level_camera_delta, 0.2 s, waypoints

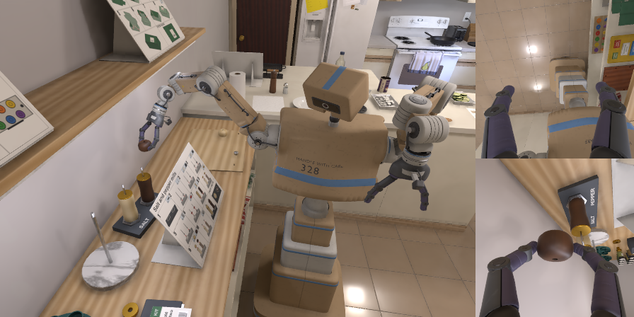R -395 648 1064, -40 81 -42, 73 1 -68, 51, tips 0 -34 146, 0 35 146. L 454 559 607, 0 100 0, -98 0 21, 126, tips 0 75 146, 0 -74 147. Base. Camera 902, 0 56 83, 100 -1 0

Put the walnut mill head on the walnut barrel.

R500500442498473500485t500518496i500473493 L500500500500500500500 B500500500
